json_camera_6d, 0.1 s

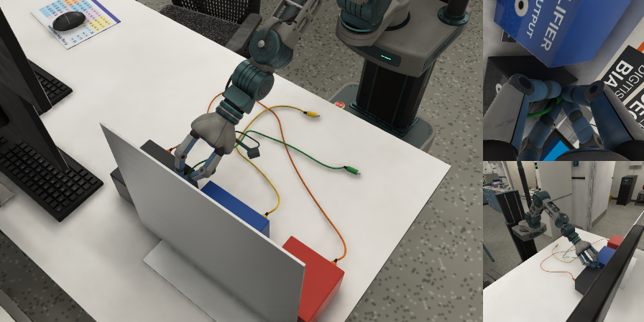R -129 34 1072, -59 80 10, -57 -33 -75, 7, tips 0 -18 156, 9 0 157, 0 8 157, -16 0 156. Camera 994, -4 -59 -81
{"arm": {"position": [-0.129, 0.034, 1.072], "rotation": [0.569, 0.497, -0.656, -0.574, -0.332, -0.749], "gripper": 0.007, "thumb": [0.000, -0.018, 0.156], "index": [0.009, 0.000, 0.157], "middle": [0.000, 0.008, 0.157], "ring": [-0.016, 0.000, 0.156]}}

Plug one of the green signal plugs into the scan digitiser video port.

{"arm": {"position": [-0.125, 0.018, 1.070], "rotation": [0.597, 0.474, -0.647, -0.585, -0.295, -0.755], "gripper": 0.000, "thumb": [0.000, 0.002, 0.145], "index": [-0.021, 0.000, 0.134], "middle": [0.000, -0.024, 0.134], "ring": [0.012, 0.000, 0.137]}}
